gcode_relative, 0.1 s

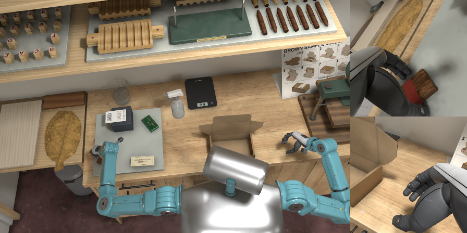R 374 -321 132, -7 50 -87, 99 14 0, 40, tips 15 20 124, 21 74 126, 4 75 125. L 416 619 30, 0 0 -100, -41 -91 0, 67, tips 15 -6 125, 21 -88 126, 4 -88 126. Base. Camera -391 107 1676, 53 6 -84, -1 -100 -8

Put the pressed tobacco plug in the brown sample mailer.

T1 G91 G1 X0.0 Y0.0 Z0.0 A0.0 B0.0 C0.0 S40.0
T2 G91 G1 X0.0 Y0.0 Z0.0 A0.0 B0.0 C0.0 S59.1
